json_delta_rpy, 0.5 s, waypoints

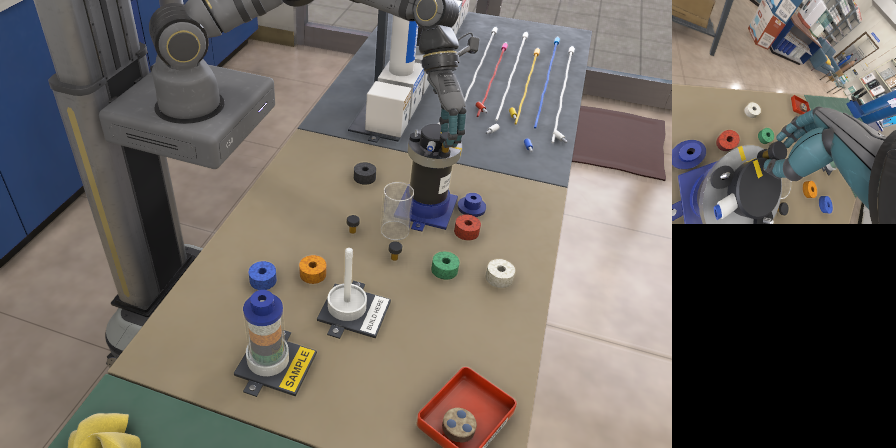R 629 -20 203, -1 1 -100, 54 -84 -1, 30, tips 14 18 104, 18 61 106, 3 61 105. Base. Camera 783 -994 830, -27 70 -66, 93 37 1

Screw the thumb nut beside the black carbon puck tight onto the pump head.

{"arm": {"position": {"x": -2.6, "y": -0.8, "z": -1.8}, "rotation": {"roll": -0.5, "pitch": 0.1, "yaw": 64.2}, "grip": 0.39, "thumb": {"thumb_x": -0.4, "thumb_y": -0.9, "thumb_z": 0.0}, "index": {"index_x": 0.0, "index_y": 0.7, "index_z": 0.0}, "middle": {"middle_x": 0.0, "middle_y": 0.9, "middle_z": 0.0}}, "base": {"forward": 0.1, "left": 0.7, "turn_left": 0.0}}
